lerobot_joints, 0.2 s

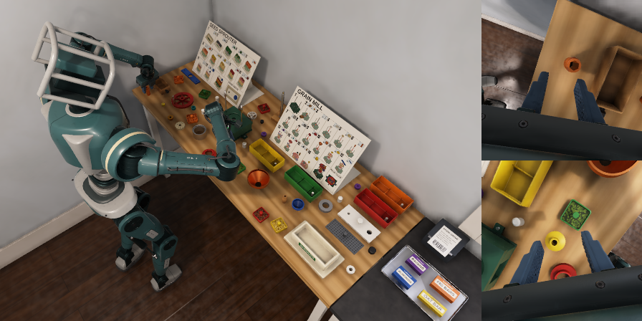R joints 73 45 -85 105 -119 93 111, 483 -235 141, 19 -24 -95, -78 -62 0, 54. L joints 92 51 -124 86 -101 69 131, 483 398 67, -1 30 -95, 100 1 -1, 37. Torso joints 492. Base. Camera -221 -995 1371, 43 43 -79, 70 -71 0
{"right_j1.pos": 73.3, "right_j2.pos": 45.0, "right_j3.pos": -84.5, "right_j4.pos": 104.7, "right_j5.pos": -119.4, "right_j6.pos": 93.1, "right_j7.pos": 111.1, "right_grip.pos": 49, "left_j1.pos": 92.1, "left_j2.pos": 51.0, "left_j3.pos": -123.6, "left_j4.pos": 85.8, "left_j5.pos": -101.1, "left_j6.pos": 69.1, "left_j7.pos": 130.6, "left_grip.pos": 34, "t1.pos": 491.5, "forward.pos": 0.0, "left.pos": 0.0, "turn_left.pos": 0.0}

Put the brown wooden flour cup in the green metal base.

{"right_j1.pos": 73.4, "right_j2.pos": 45.2, "right_j3.pos": -84.5, "right_j4.pos": 105.1, "right_j5.pos": -119.4, "right_j6.pos": 93.2, "right_j7.pos": 111.3, "right_grip.pos": 49, "left_j1.pos": 92.2, "left_j2.pos": 51.3, "left_j3.pos": -123.7, "left_j4.pos": 86.3, "left_j5.pos": -101.4, "left_j6.pos": 69.0, "left_j7.pos": 130.9, "left_grip.pos": 34, "t1.pos": 491.5, "forward.pos": 32.9, "left.pos": 3.5, "turn_left.pos": -4.3}
